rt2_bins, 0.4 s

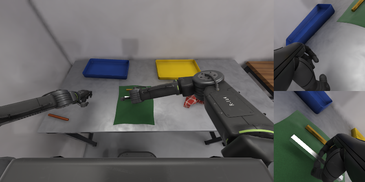R 491 12 886, -1 -1 -100, 100 -2 -1, 3, tips 15 27 90, 15 47 91, 5 38 53, -9 36 47, -18 35 42. L 449 303 922, 1 -1 -100, -99 16 -1, 19, tips 14 -17 90, 14 -62 92, 5 -37 62, -8 -34 55, -18 -33 50. Base. Head 0 54. Camera 127 3 1479, 58 0 -81, 0 -100 0

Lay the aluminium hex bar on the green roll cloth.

0 128 128 119 128 128 128 242 126 113 136 125 142 138 128 128 128 128 128 128 128 128 128 96 199 125 129 128 120 194 128 128 128 128 128 128 128 128 128 128 128 128 128 128 128 128 128 128 128 128
